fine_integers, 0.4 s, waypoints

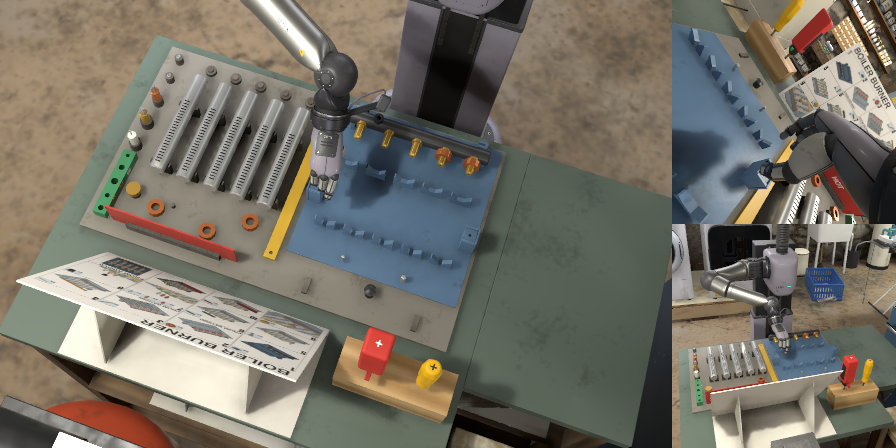R 493 -117 99, 5 -1 -100, 98 19 5, 27, tips 13 12 105, 12 67 106, 5 36 62, -9 34 55. Base. Camera 1071 61 1344, -37 -11 -92, -33 94 3
49313,-11734,9915,19764,23889,393,2673,1281,1231,10476,1236,6680,10562,532,3649,6203,-869,3363,5511,0,0,0

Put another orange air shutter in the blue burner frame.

55121,-19235,9915,24163,15237,-5065,2669,1203,1238,10475,1235,6697,10563,532,3650,6213,-870,3373,5487,15,20,4
